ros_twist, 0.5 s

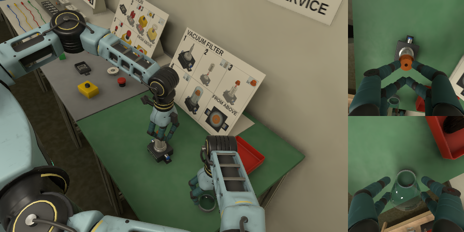R 443 -266 61, -1 0 -100, 80 -59 0, 61, tips 18 -39 131, 19 38 131, -19 39 131, -19 -39 131. L 464 -33 112, 0 0 -100, 99 16 0, 17, tips 18 17 131, 19 -16 130, -19 -5 127, -19 6 127. Base. Camera 105 -465 762, 48 52 -71, 75 -66 2

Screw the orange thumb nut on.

right_twist: {linear: {x: 0.000, y: 0.000, z: 0.000}, angular: {x: 0.00, y: 0.00, z: 0.00}}
right_gripper: {position: 0.061}
right_thumb: {thumb_x: 0.000, thumb_y: 0.000, thumb_z: 0.000}
right_index: {index_x: 0.000, index_y: 0.000, index_z: 0.000}
right_middle: {middle_x: 0.000, middle_y: 0.000, middle_z: 0.000}
right_ring: {ring_x: 0.000, ring_y: 0.000, ring_z: 0.000}
left_twist: {linear: {x: -0.030, y: 0.021, z: 0.000}, angular: {x: -0.01, y: -0.02, z: -2.06}}
left_gripper: {position: 0.002}
left_thumb: {thumb_x: 0.000, thumb_y: 0.000, thumb_z: 0.000}
left_index: {index_x: 0.000, index_y: 0.000, index_z: 0.000}
left_middle: {middle_x: 0.000, middle_y: 0.000, middle_z: 0.000}
left_ring: {ring_x: 0.000, ring_y: -0.002, ring_z: 0.000}
cmd_vel: {linear: {x: 0.000, y: 0.000}, angular: {z: 0.000}}
